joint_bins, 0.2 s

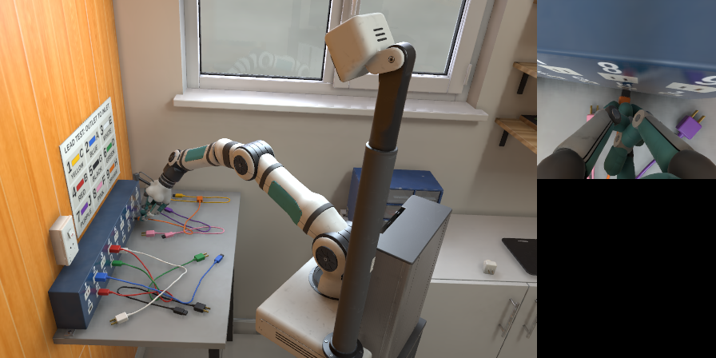R joints 9 64 53 42 54 68, 846 20 45, 32 50 -80, -6 -83 -55, 11, tips 0 24 108, -23 9 82, 5 8 141, 4 -7 129, -15 -9 147. Torso joints 672. Base. Camera -285 824 944, 51 -71 -48, -80 -60 5

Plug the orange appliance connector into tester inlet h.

127 131 123 127 129 131 33 128 128 128 128 128 128 128 128 128 128 128 128 128 128 128 128 128 128 128
